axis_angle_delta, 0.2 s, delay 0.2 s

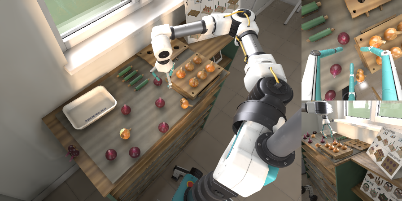R 475 -329 105, 2 -23 -97, -92 -39 7, 67, tips 0 -40 200, 35 20 199, -35 20 199. Base. Camera 136 308 969, 32 -46 -83, -83 -56 -1

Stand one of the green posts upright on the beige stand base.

position: 5.1 3.9 -0.1; rotation: -0.46 -0.17 -0.87 19.4; gripper: 6.8; thumb: 0.0 0.0 0.0; index: 0.1 0.0 0.0; middle: -0.1 0.0 0.0
base: 0.0 0.0 0.0
